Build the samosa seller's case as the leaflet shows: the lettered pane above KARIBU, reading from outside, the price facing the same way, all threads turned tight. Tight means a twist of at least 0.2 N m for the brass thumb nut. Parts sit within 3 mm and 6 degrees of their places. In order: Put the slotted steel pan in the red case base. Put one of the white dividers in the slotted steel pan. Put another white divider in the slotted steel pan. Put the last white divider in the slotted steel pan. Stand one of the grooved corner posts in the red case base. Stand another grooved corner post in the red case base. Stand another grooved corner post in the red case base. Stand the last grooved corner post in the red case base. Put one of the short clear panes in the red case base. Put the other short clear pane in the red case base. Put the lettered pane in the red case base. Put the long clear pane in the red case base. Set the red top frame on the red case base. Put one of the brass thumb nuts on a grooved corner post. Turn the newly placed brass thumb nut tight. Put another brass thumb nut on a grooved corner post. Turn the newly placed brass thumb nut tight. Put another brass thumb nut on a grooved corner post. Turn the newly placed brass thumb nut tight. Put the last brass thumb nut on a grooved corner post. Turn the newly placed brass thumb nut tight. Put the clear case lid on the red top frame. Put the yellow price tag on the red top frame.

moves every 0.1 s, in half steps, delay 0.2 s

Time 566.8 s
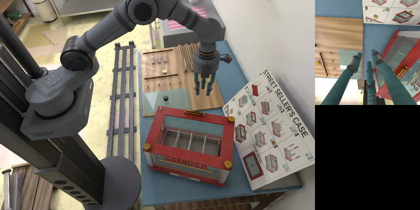C551 R531671410501600500584499445036e479567405

R455526580500438500500
R457526581500438500500
R457526581500438500500
R456526579500438500500
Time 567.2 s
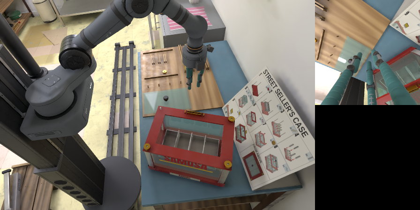C551 R523676425500600501599500483036e476568413

R456526579500440500500
R456526579502440501500
R457524581502440501500
R460526581501438498500
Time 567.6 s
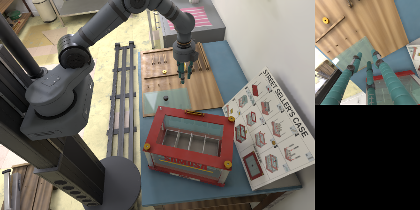C551 R513682442500600500596500529036e472570425

R458526580501438498500
R456526579500438500500
R456526579502440501500
R458526580502440501500
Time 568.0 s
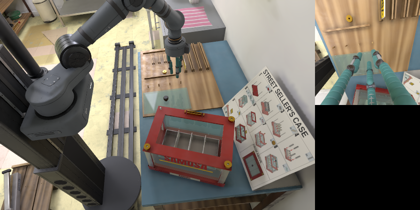C551 R504687460500600500572500569036e467574436

R458526580503438500500
R458526577501440498500
R463522568501448498500
R470520556502458501500
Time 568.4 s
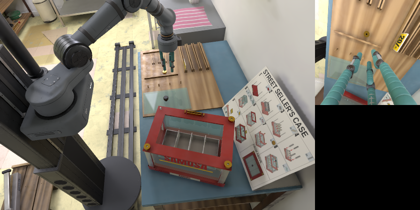C551 R495693477500600500534500594036e462580447

R483526535502472501500
R493532518503486500500
R498522506
hold
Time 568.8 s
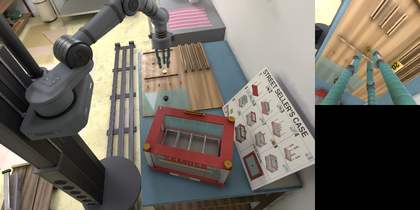C551 R488698489500600500502500600036e458588454

R499498502500500500500
hold
R502500501
hold
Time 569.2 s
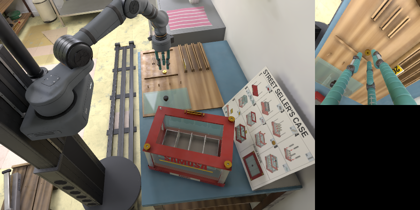C551 R488701490500600500500500600036e458590455

hold
hold
R500520500
R503536500
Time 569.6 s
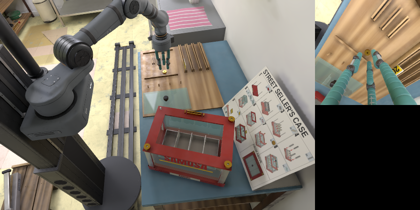C551 R488701490500600500500500600036e458590455

R503540500
R503532500
R500526500
R500522500
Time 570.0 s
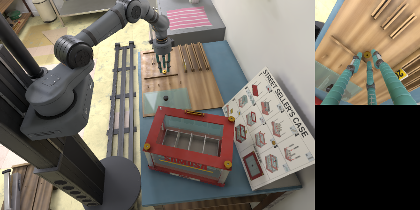C551 R488708490500600500500500600036e459595455

R500516500
hold
hold
R499498502500500500463
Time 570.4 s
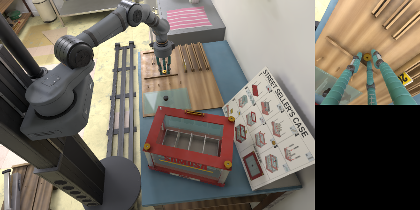C551 R488712490500600500500500600036e459600455

hold
R500500500
hold
hold
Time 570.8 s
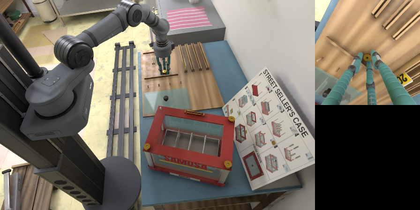C551 R488712490500600500500500600028e459600455

hold
hold
hold
hold
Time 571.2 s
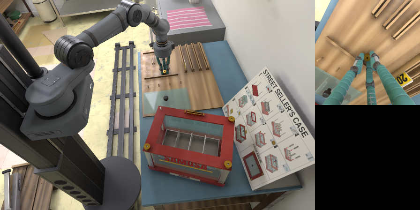C551 R488712490500600500500500600022e459600455

hold
R500480500
R501458496500498500500
R498452480500494500500
R496456462500488500500
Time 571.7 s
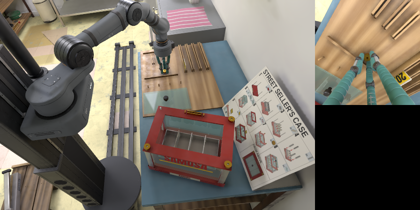C551 R488707490500600501500499600022e459595455

R494450439499480502500
R494440421499476502500e500414460
R493434410499474502500e498412451
R490434407499472502500
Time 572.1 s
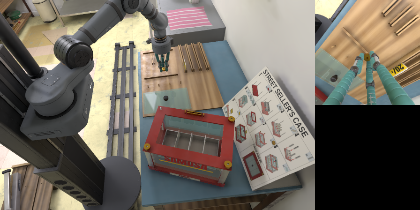C551 R488698480501600501489499599022e459584451

R490434407497470500500
R493434407496470502500
R491434408497470503500
R491434408497472503500
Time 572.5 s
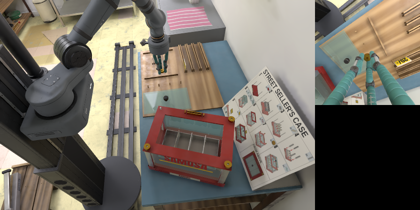C551 R486684461501600502468499595022e458564440

R493434407499472502500
R493434407499470502500
R493436410499472502500
R493440415497474503500
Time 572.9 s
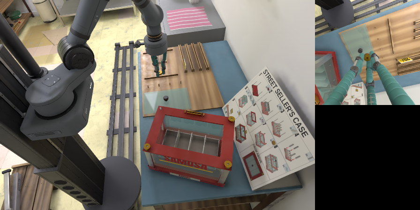C551 R484670441501600502449499586022e455549424

R495452432496478502500
R498468453497484500500
R500484476
R501494493499498502500
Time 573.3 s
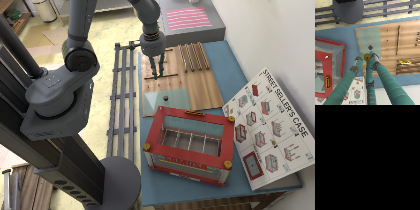C551 R482658425501600501434500575022e448539410

hold
hold
B500499500
B500492500
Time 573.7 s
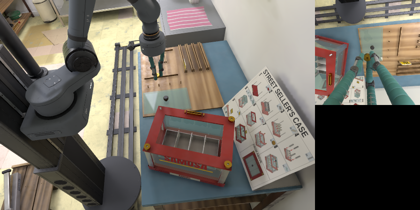C551 R482657423500600500433500574022e447538407

B500478500
B500462500
B500450500
B500444500
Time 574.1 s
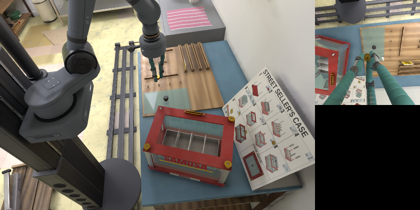C551 R483657418500600500433500574022e448538404

B500444500
B499450500
B499459500
B500473500
